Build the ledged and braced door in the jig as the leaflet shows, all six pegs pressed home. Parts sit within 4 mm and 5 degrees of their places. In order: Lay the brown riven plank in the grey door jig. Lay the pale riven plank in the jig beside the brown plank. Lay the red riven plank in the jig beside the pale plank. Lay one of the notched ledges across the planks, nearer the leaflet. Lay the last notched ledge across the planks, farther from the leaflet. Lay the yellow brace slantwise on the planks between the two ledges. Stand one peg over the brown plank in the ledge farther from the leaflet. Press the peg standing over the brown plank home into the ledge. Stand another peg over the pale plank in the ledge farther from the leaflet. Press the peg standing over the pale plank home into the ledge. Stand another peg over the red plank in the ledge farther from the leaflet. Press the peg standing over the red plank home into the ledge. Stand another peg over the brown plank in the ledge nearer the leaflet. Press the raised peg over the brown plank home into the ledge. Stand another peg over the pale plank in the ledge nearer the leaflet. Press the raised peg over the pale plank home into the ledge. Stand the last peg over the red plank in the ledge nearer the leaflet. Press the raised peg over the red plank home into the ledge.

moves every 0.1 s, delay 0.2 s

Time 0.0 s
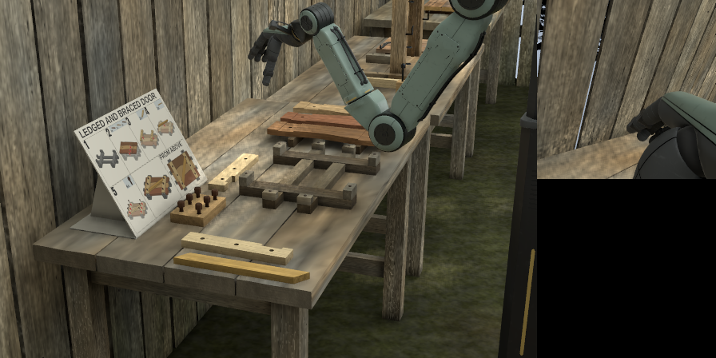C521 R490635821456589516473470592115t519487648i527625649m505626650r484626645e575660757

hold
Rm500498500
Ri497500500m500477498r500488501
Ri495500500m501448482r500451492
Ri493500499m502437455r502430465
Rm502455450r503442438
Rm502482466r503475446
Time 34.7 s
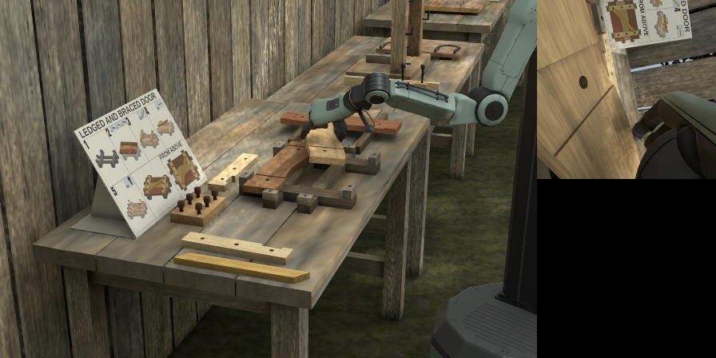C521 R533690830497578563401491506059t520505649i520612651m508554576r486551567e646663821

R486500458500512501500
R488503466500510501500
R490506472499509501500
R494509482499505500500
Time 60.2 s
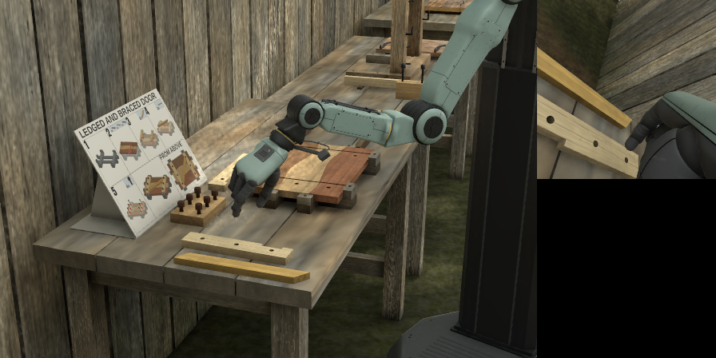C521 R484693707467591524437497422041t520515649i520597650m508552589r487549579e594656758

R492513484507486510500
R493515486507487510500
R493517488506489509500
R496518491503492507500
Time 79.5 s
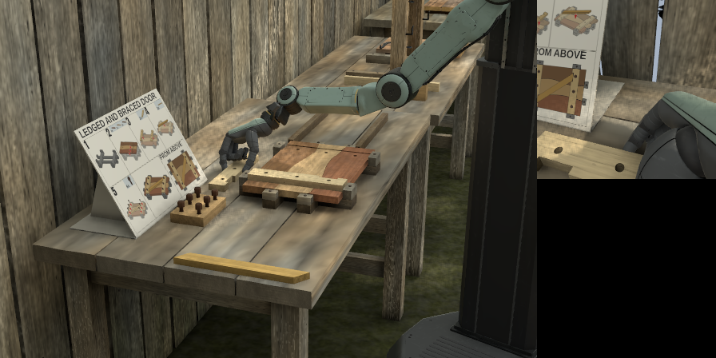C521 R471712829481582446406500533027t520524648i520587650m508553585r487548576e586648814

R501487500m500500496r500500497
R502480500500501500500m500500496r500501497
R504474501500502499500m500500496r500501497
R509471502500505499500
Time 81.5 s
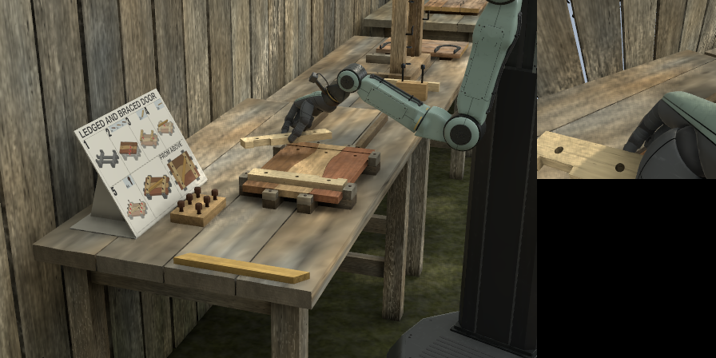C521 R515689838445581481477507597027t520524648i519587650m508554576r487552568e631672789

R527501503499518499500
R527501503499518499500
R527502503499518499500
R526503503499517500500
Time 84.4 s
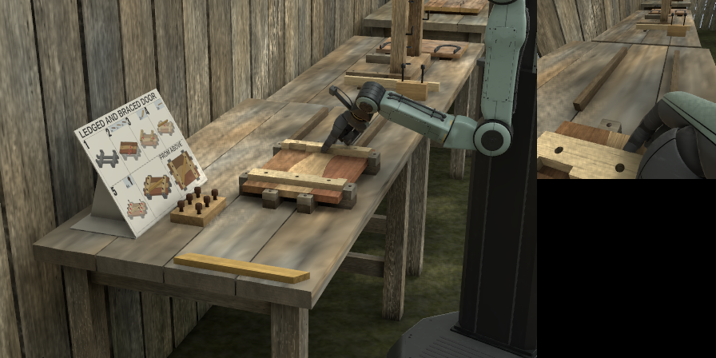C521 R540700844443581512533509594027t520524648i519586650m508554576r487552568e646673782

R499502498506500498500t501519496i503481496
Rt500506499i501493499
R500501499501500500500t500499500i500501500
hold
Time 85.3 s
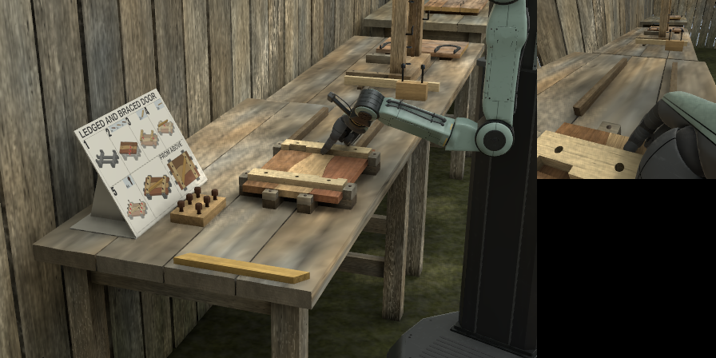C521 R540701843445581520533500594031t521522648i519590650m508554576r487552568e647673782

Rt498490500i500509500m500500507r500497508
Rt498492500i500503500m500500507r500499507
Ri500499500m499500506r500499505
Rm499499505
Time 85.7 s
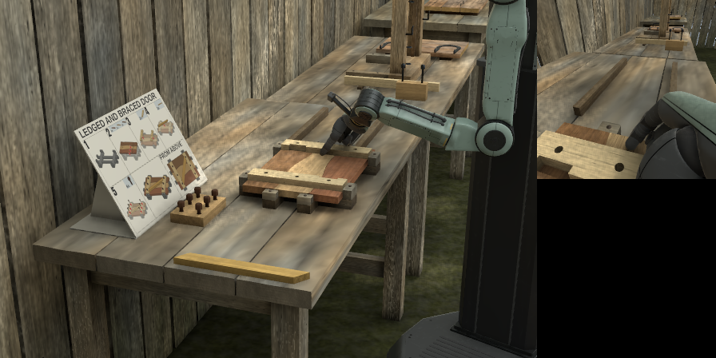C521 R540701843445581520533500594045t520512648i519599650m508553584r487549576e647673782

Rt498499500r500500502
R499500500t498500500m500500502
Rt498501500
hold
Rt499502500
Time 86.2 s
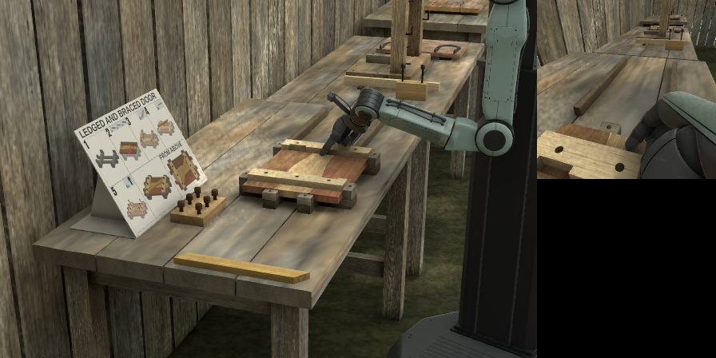C521 R540700843445581520533500594045t519511649i519597650m508553590r487549580e647673782

Rt499502500
R500499500t499503500
R500492500
R499483499500499499500t500502500i500498500
R496475490500495498500t501504500i500495500
R492472481499490496500t501505500i500495500
R490479475498485494500t501505500i500495500
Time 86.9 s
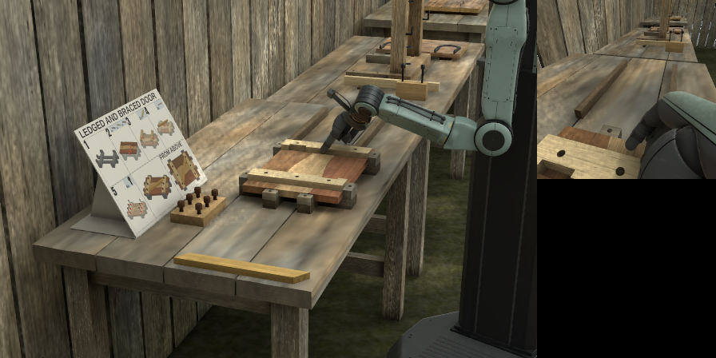C521 R540695842446582519532499595041t519514649i519596650m508553590r487549580e645673783

R488488471498483493500t500504500
R487494469499482493500t500504500
R487498469500482493500t501505500i501494500m500500499r500500499
R487501469500482493500t501500500i500499500m501500500r500499500
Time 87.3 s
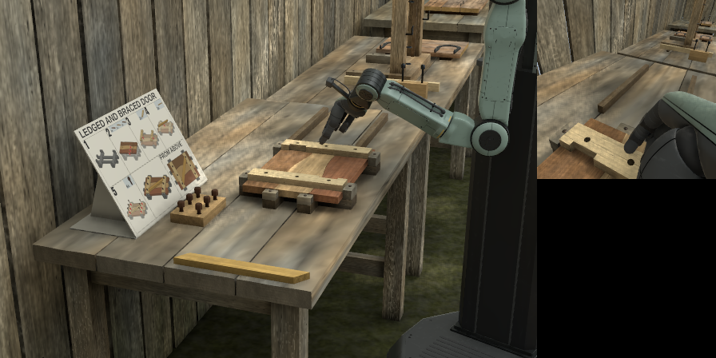C521 R535688830451587505510499600033t519520649i520591650m508553590r487549580e643673783

R486501468500482494500t500503500i500497500m501500500r500499500
R487501468500482494500t499500500i499502500m500500501r500500501
R487502468501482493500r500501500
R486502469501483493500t500499500
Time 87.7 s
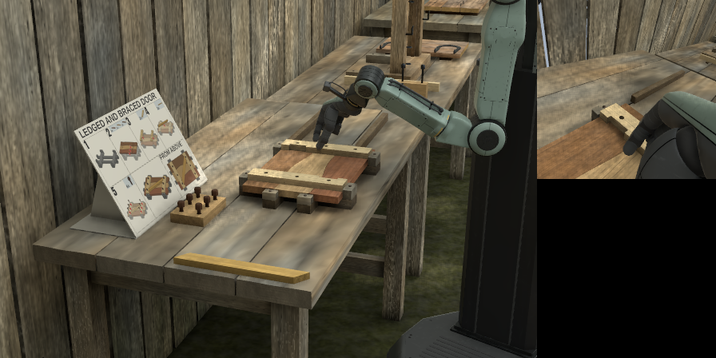C521 R530688815461592494482499598028t520523649i520588650m509552589r487548580e640673783

R486502469501483494500
R487502467502482494500
R487501467503482494500
R487502467503482494500
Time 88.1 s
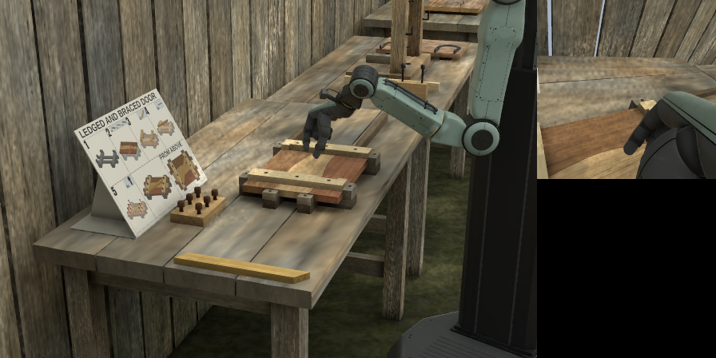C521 R525689800473596488456499590030t519522649i519590650m508552590r487549580e634673783

R486502467504482495500
R487502467504483495500
R487501467504483495500
R487502466504482495500
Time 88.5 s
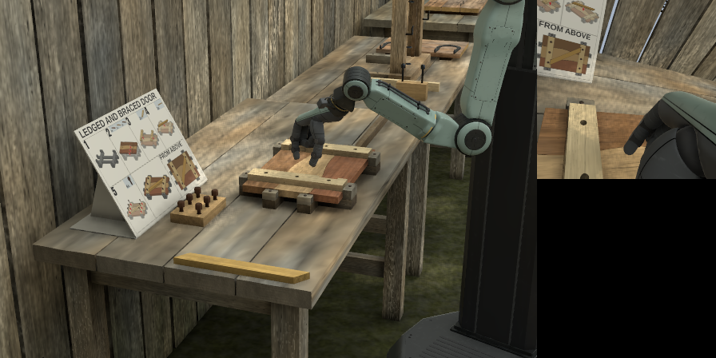C521 R519690785486598489433499574030t519522649i519590650m508552590r487549580e628672781

R487502466505482496500
R487502466505483496500
R487502466505483497500
R488502466506482498500
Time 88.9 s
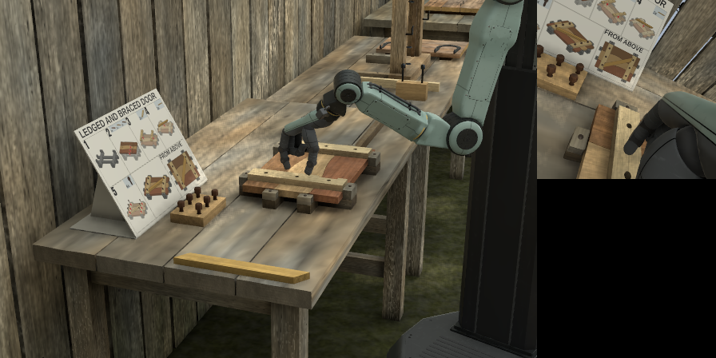C521 R514691770496600494415499553030t519522649i519590650m508552590r487549580e620670777

R488502466506482497500
R488502466506483498500
R488502466506483499500
R489503465506483499500
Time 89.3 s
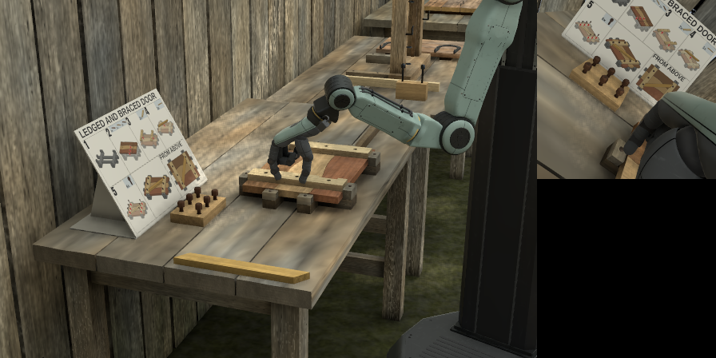C521 R508692753501600505403499525030t519522649i519590650m508552590r487549580e614668773

R489502465506482499500
R489502466506482500500
R489502466506483501500
R489502465506483501500
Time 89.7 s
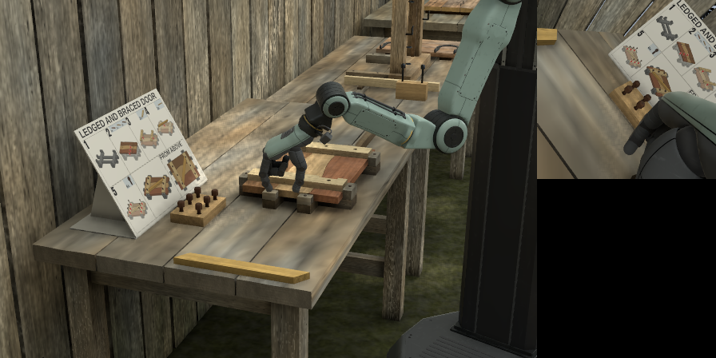C521 R504693740500599515400500501030t519522649i519590650m508552590r487549580e608665767

R489503466506482501500
R490503466506482502500
R490503466506483503500
R490503467506483503500
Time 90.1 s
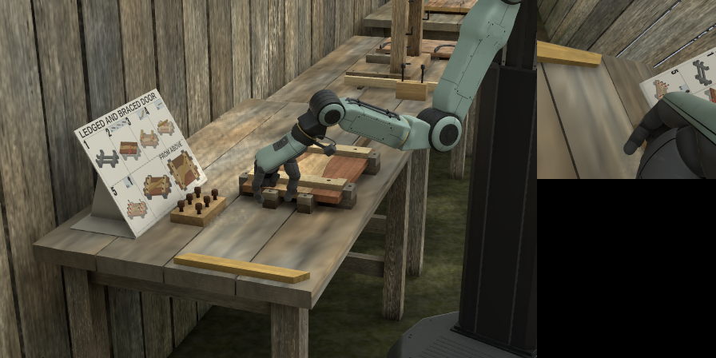C521 R499695725494597524403500474030t519522649i519590650m508552590r487549580e603662761

R490502466506482503500
R491503466505482504500
R491503467505483504500
R491503467505483504500
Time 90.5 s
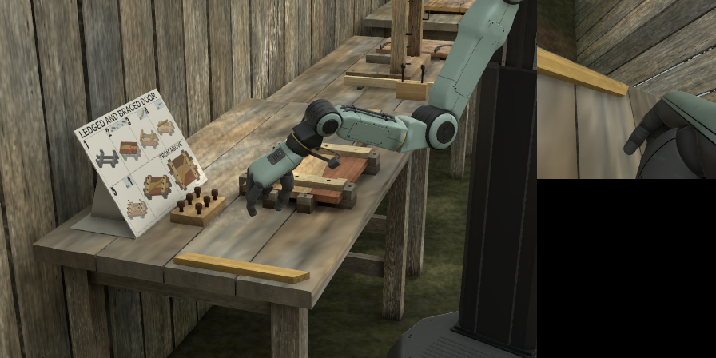C521 R494696709482593531414500449030t519522649i519590650m508552590r487549580e599658755

R490502467504482505500
R490503468504482506500
R491504468504482506500
R491505468503482506500
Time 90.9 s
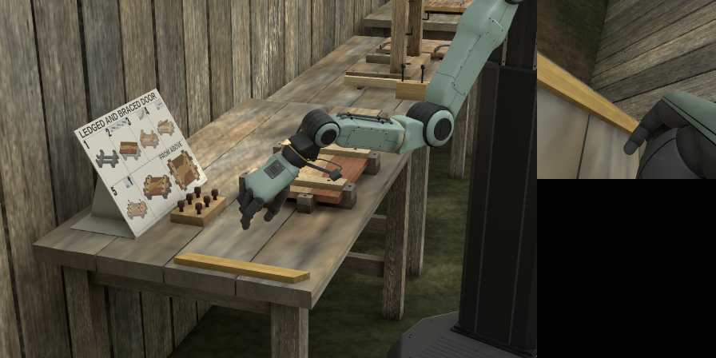C521 R489697695467589532431500428030t519522649i519590650m508552590r487549580e596654749

R491507469503483505500
R491509471503484506500
R492512474502485506500
R494514482501489504500
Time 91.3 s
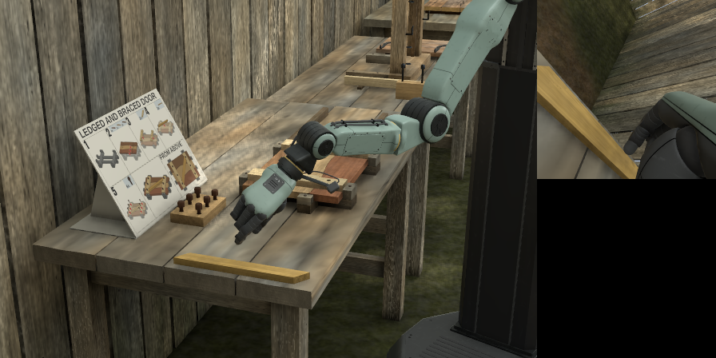C521 R485699680452584527452500412030t519522649i519590650m508552590r487549580e592649744

R496514490500494502500
R499510496499497501500
hold
hold
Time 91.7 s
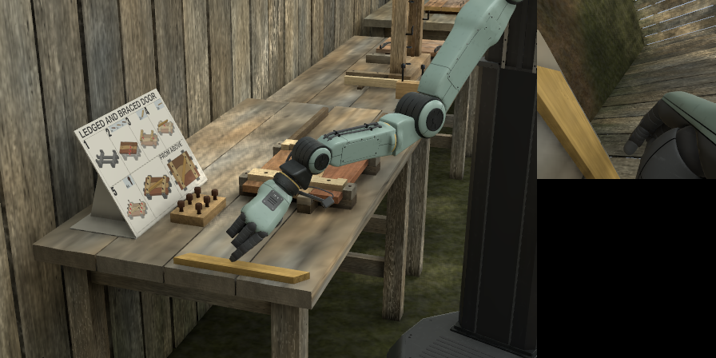C521 R482705672444580521465500406030t519522649i519590650m508552590r487549580e589646742

hold
R499505501
R499510501
R500511501
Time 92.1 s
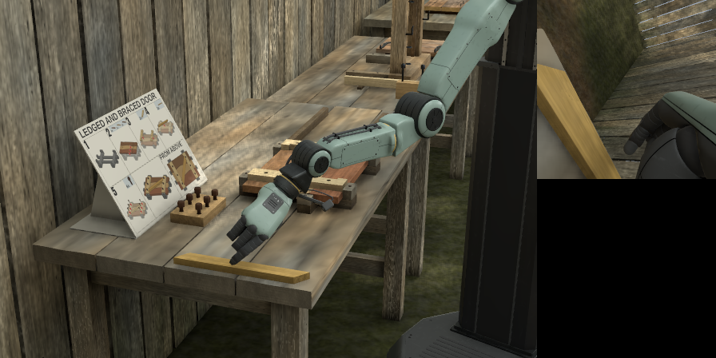C521 R482705672444580520466499406030t519522649i519590650m508552590r487549580e589646742

R500510500
R500509500
R500507500t500502500i500499500
R500505500t500505500i500495500
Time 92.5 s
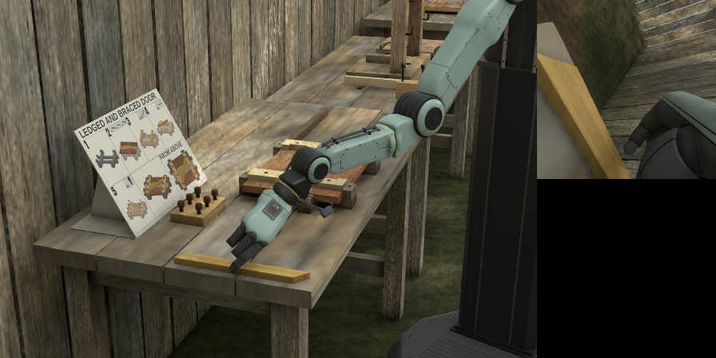C521 R482710673444580520466499406030t519522649i519590650m508552590r487549580e588645741

R500503500t500509500i501492500
Rt500510500i501490500
Rt500511500i501489500
Rt500502499i500497499m500500499
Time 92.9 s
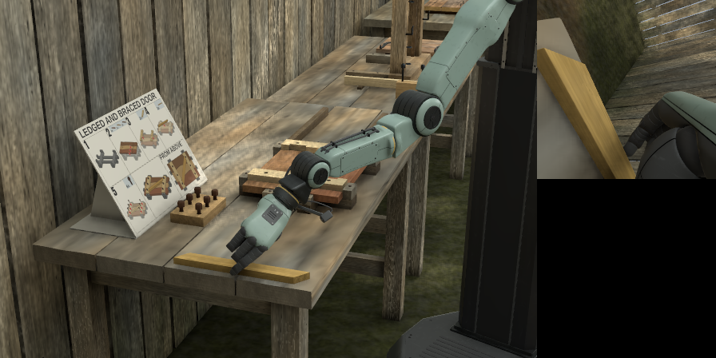C521 R482712673444580520466499406020t520529649i520584650m508552590r487549580e588645741

Rt501511497i501489497m500500497r500500497
Rt502520493i503480493m500499496r500500496
Rt503524493i504478493m500500496
R500499500t502525493i504476493m500500496r500500497
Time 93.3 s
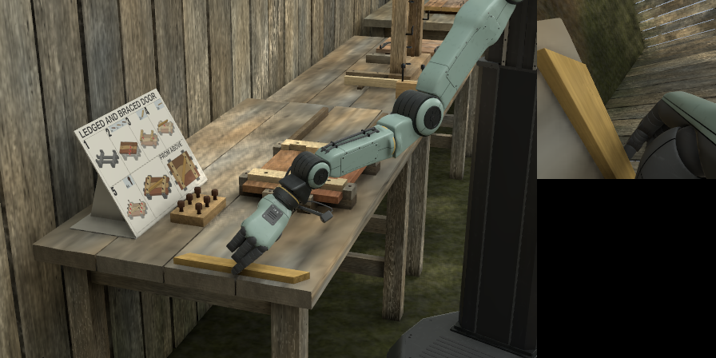C521 R482712673444580520466499406016t519531648i520581650m508552588r487549578e588645741

R501494500m500500496r500500497
R501487501m500500496r500500497
R502480505500501500500t502524493m500500496r500501497
R503476511500502500500m500500496r500501497
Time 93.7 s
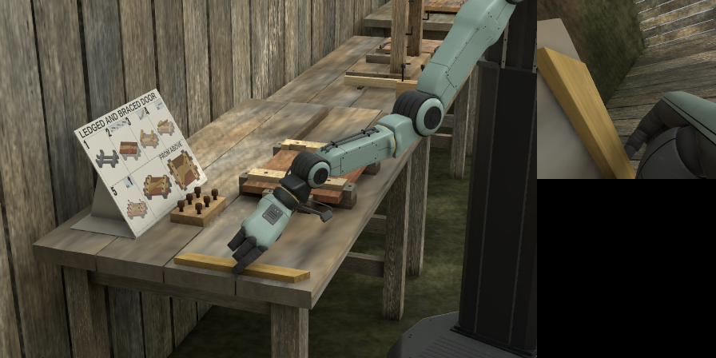C521 R482710673444580520466499406015t520532648i521581650m508552583r487549574e589646742

R507475521501504500500
R511478532501507499500m500501497r500501497
R514482540501509499500
R515486545501509499500
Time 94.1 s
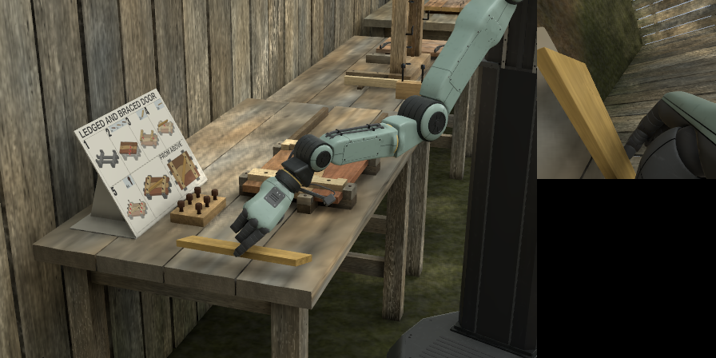C521 R485699682446581524460500408015t520532648i521581650m508553578r487550570e595653748

R515491548501510499500m500501499r500501499
R516494549501510499500
R516496549501511499500
R516497549502511499500
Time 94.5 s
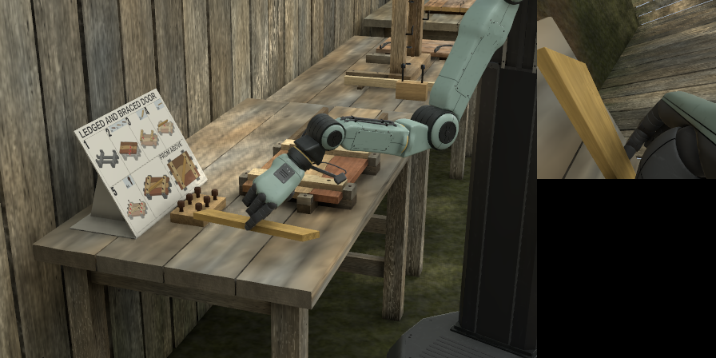C521 R492694703451581531448501415016t520532648i521581650m508554576r487551568e604662758

R516497549502510499500
R516497549501510498500
R516497549501511498500
R515497549501511499500
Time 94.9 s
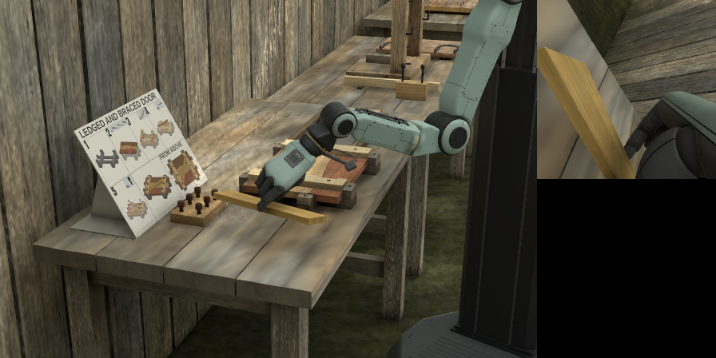C521 R499693725457582539435502424016t520532648i521581650m508554576r487552568e613667767

R515497549501510499500
R516497549501510499500
R516497549502511498500
R516497550502511498500
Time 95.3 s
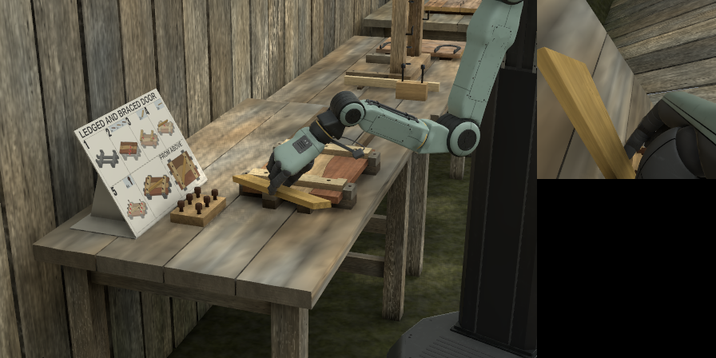C521 R507691747465582545425503434016t520532648i521581650m508554576r487552568e622670774

R515497550501510499500
R515497550501510499500
R516497550501511499500
R516497549501511498500
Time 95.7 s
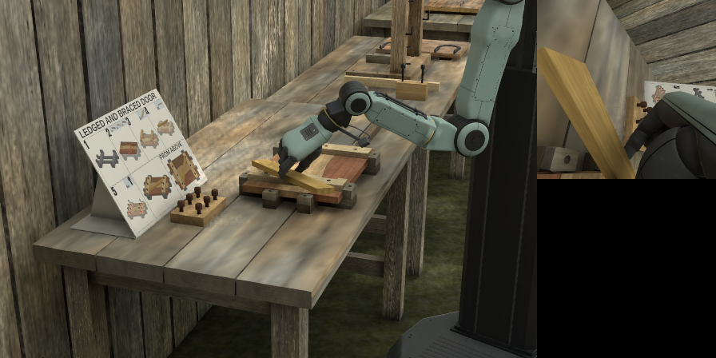C521 R514690770474582550416505447016t520532648i521581650m508554576r487552568e629672779

R515497549501510498500
R515499549501510499500
R514500546501510499500
R513500542501509499500
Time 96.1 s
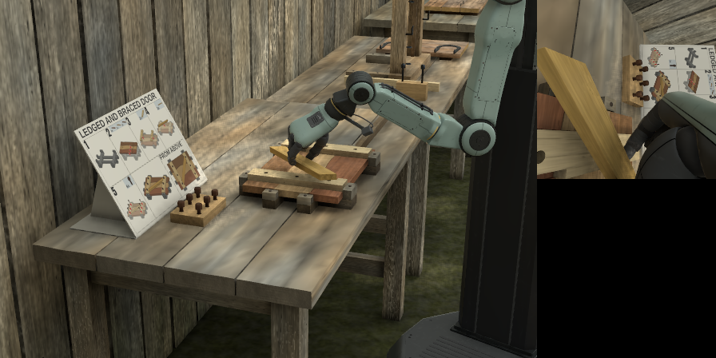C521 R520689789482583553409507459016t520532648i521581650m508554576r487552568e634673782

R511503535501507499500
R509505528501506499500
R505508517
R502510507500502500500
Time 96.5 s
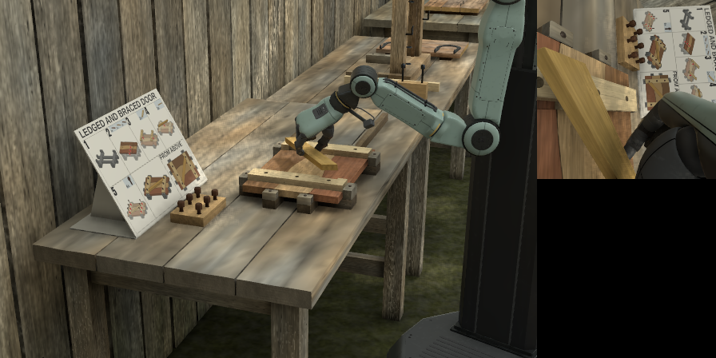C521 R526690806490583555405508470016t520532648i521581650m508554576r487552568e637673784

R501506502
hold
R500500500
hold
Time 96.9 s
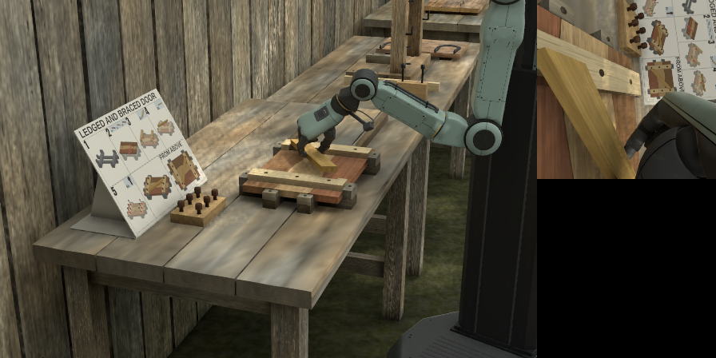C521 R527693810491583555404508473016t520532648i521581650m508554576r487552568e639673784

hold
R500502500
R500506500501500501500
R500507500
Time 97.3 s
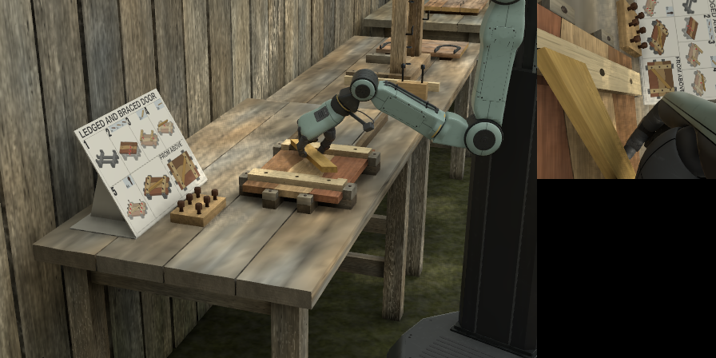C521 R527694810491583555404508473016t520532648i521581650m508554576r487552568e639673784

R501507500
R500504502
R500502504
R500500505t503524493
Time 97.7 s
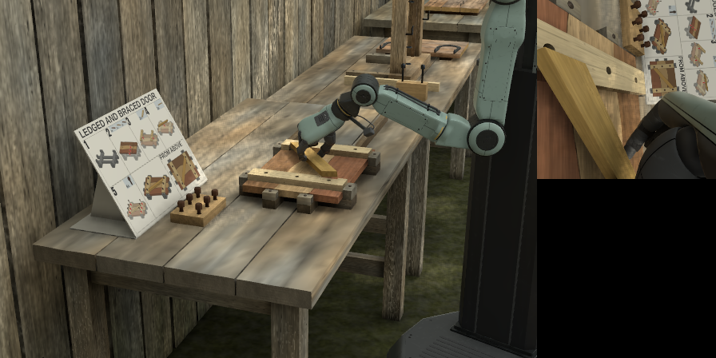C521 R527696810491582556404508473016t520532648i521581650m508554576r487552568e640673783

R501500504
R500502502
R500504500501500501500
R500503500
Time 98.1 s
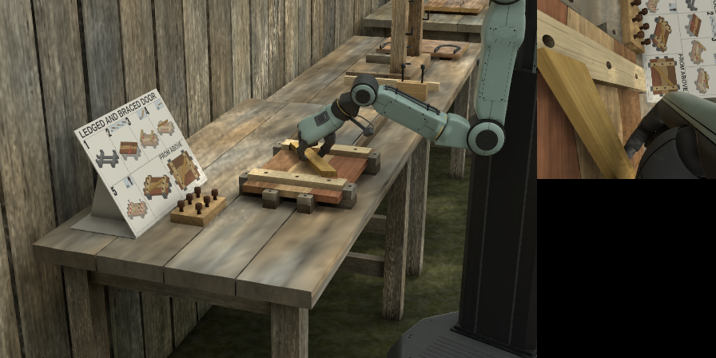C521 R527697812491582556404508472016t520532648i521581650m508554576r487552568e641673783

R499501500501500500500
R498501499
R499502499500500501500
R500503499500500504500
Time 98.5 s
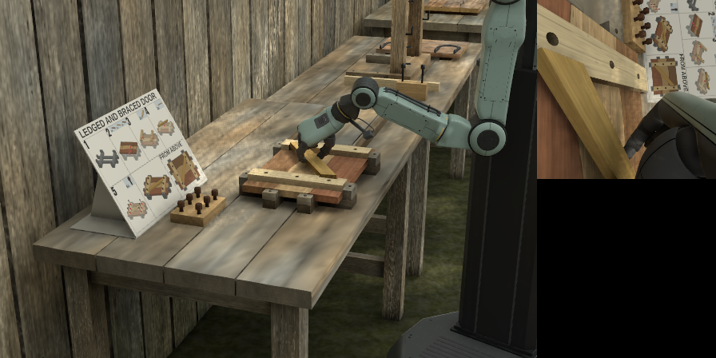C521 R526698811490581557404507473016t520532648i521580650m508554576r487552568e641673783

R501505498501500505500
R502505498500500505500
R503505499499500505500t502519495i502482495
Rt501506499i501494499
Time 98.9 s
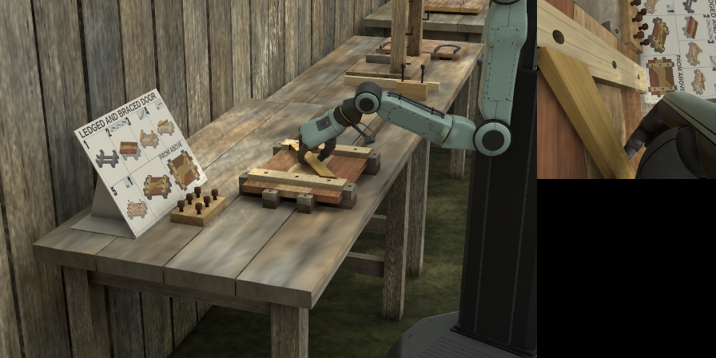C521 R527700811485581557404502473016t520532648i521580650m508554576r487552568e646673783

Rt500499500i501500500
Ri501500500
Rt500499500i500500499
R500501500i499500500
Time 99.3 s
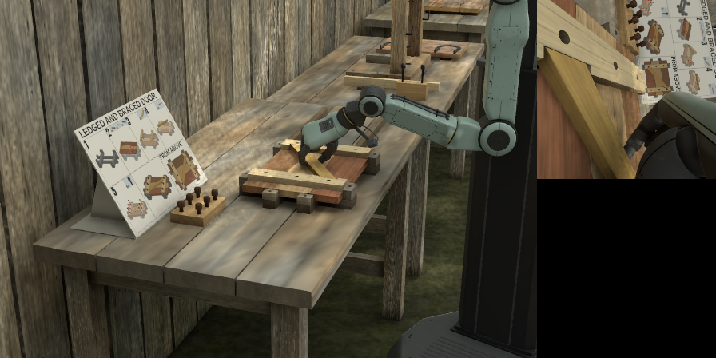C521 R527700811483580557404499473019t520530649i521582650m508554576r487552568e648673783

Rt500498500i499503500
Rt500493500i499507500m500499504r500499503
Rt500492500i499508500m500499507r500498507
Rt500495500i500504500m500500507r500497508
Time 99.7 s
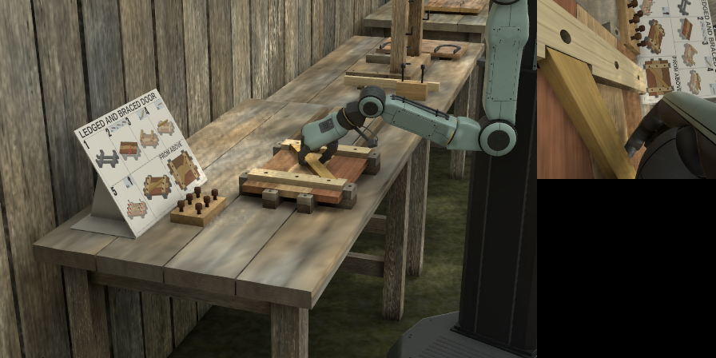C521 R527700811483581557404499473024t519527649i520586650m508554577r487551569e648673783

Ri500501500m500500507r500499506
Rm500499506r500499505
Rm500499505
hold
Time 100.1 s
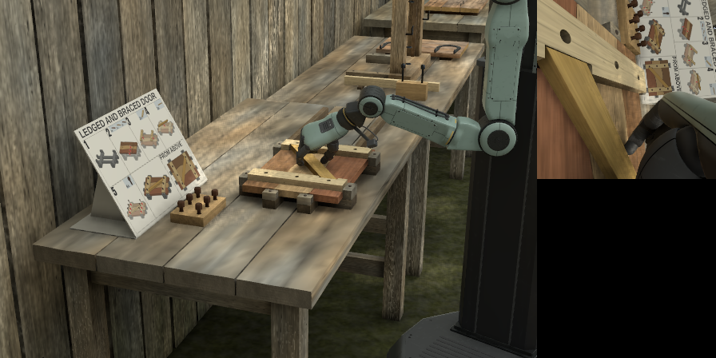C521 R527700811483581557404499473030t519522649i519590650m508552587r487548578e648673783

hold
hold
R500492500
R499484499
R491478494501498501500
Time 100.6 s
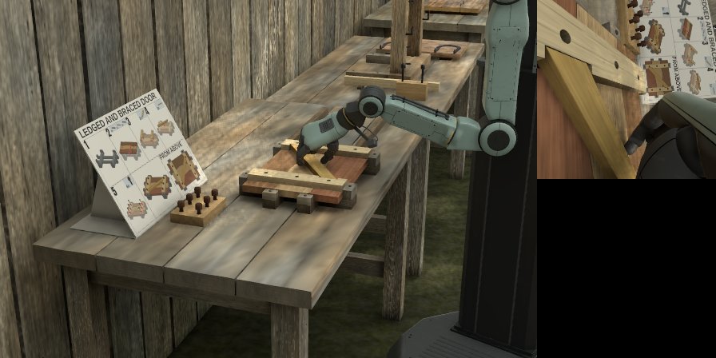C521 R527699811483581557404499473030t519522649i519590650m508552589r487548579e647673783

R482476487502495501500t500502500i500498500
R472479480502493501500t500506500i500495500
R465487475502491501500t500509500i501492500
R462493472502490501500t500505500i500495500
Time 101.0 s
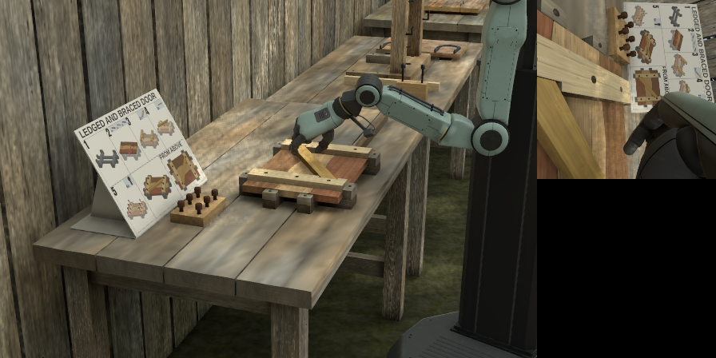C521 R517689804477579557406498465025t519526649i520587650m508552589r487548579e639673783

R462497471502490502500t500504500i500495500
R462500472502489502500t500499500i500499500
R461502472502489502500t500507499i501493499m500500499r500500499
R461503472502489502500t500501500i500498500m500500501r500500501
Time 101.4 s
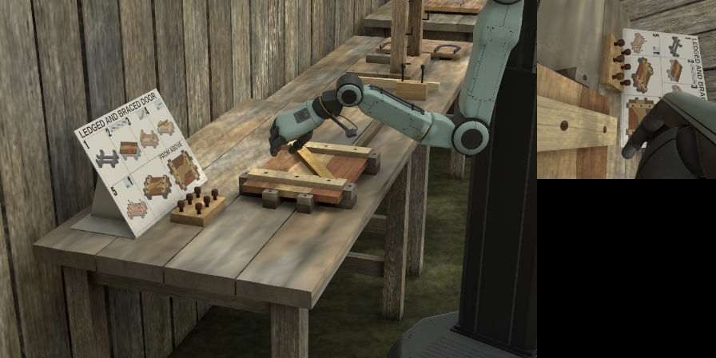C521 R502688793468576556412498452018t520530649i520582650m508552589r487548579e626671782

R461503472502489503500t500502500i500498500r500500501
R461503472502489503500t501510498i502490498m500500498r500501498
R462504472501489503500t500501500i500501500m499500500r500501500
R462506473501489503500t499498501i499503501r500500501
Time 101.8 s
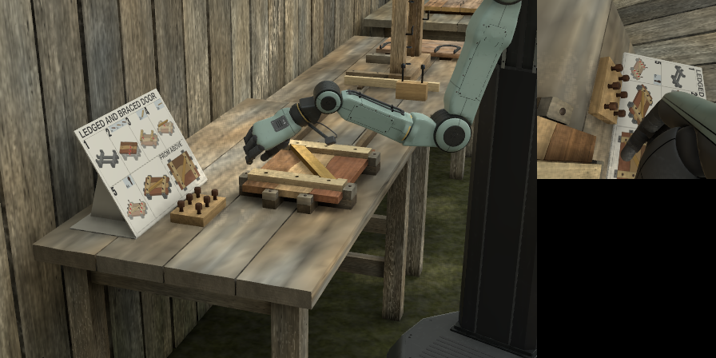C521 R484689780457573553421498439010t520535648i521577649m508552589r487548579e613668780

R463508473501489503500t499495501
R466510475501490503500
R471512480501492502500t500499500
R481513487500494502500
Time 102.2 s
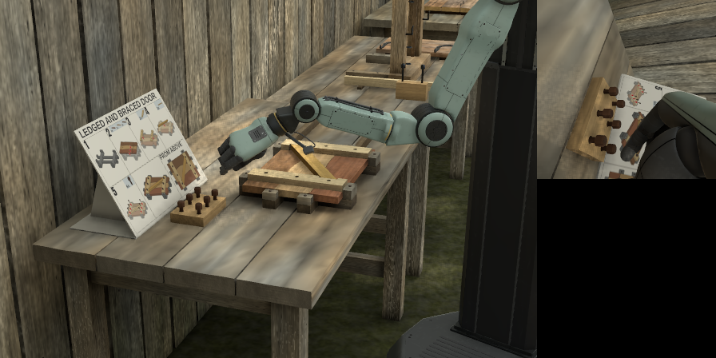C521 R467692767447570548431497427013t519533649i520579650m507552589r487548580e600663777

R489513493
R496508498
R500502500500499500500
R501501500
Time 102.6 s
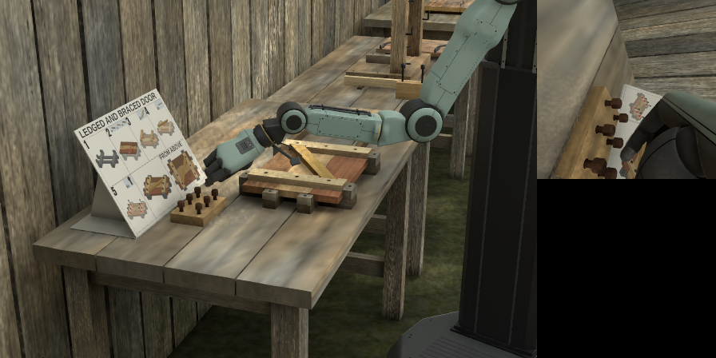C521 R461697763443569545435496424014t519533649i520579650m507552589r487548580e596660776

hold
hold
hold
R500505501
R500510501
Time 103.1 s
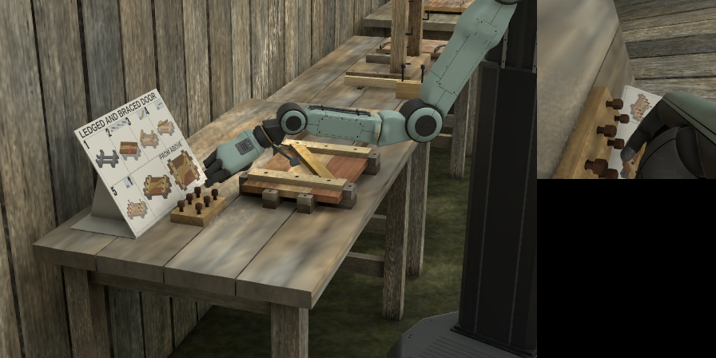C521 R461697763443569545436497423014t519533649i520579650m507552589r487548580e596660776

R500512500
R500510500
R500509500
R500507500t500502500i500497500
